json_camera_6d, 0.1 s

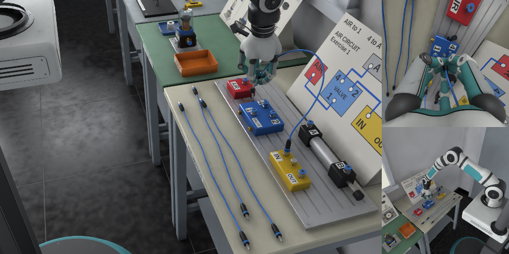R 187 -136 1149, 4 70 71, 97 14 -20, 7, tips 0 -11 143, 10 -3 143, 7 8 143, -9 8 144, -10 -4 143. Base. Camera 771, 0 -77 -64
{"arm": {"position": [0.187, -0.136, 1.149], "rotation": [0.235, -0.698, 0.676, 0.971, 0.138, -0.196], "gripper": 0.007, "thumb": [0.000, -0.011, 0.143], "index": [0.010, -0.003, 0.143], "middle": [0.007, 0.008, 0.143], "ring": [-0.009, 0.008, 0.144], "little": [-0.010, -0.004, 0.143]}, "base": [0.000, 0.000, 0.000]}

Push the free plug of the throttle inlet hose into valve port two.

{"arm": {"position": [0.202, -0.122, 1.137], "rotation": [0.157, -0.634, 0.757, 0.978, -0.009, -0.209], "gripper": 0.028, "thumb": [0.000, 0.014, 0.123], "index": [-0.026, 0.008, 0.108], "middle": [-0.015, -0.020, 0.110], "ring": [0.015, -0.021, 0.108], "little": [0.023, 0.008, 0.110]}, "base": [0.000, 0.000, 0.000]}
